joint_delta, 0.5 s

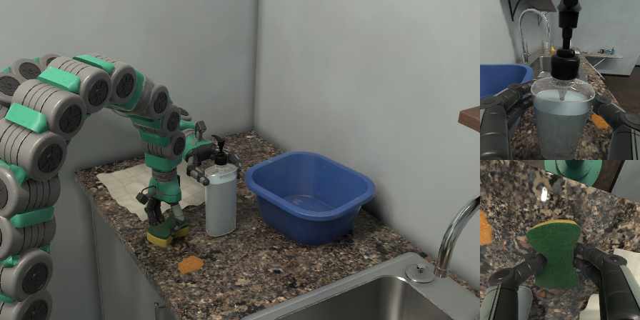R joints -24 6 2 27 -5 18 -78, 490 -31 934, 0 0 -100, -24 97 0, 26, tips 0 -23 144, 12 20 146, -12 20 146. L joints -30 11 33 20 28 24 -25, 618 -86 1070, -3 -98 -18, -100 3 -1, 74, tips 0 49 146, 12 -42 146, -12 -42 146. Camera -149 -1174 1817, 53 71 -47, 81 -59 3

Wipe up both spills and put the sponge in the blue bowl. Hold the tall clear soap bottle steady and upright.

R466506491493519503527485t500511496i500491497m500491497 L501500500500500500501485t500487499i500512499m500512499
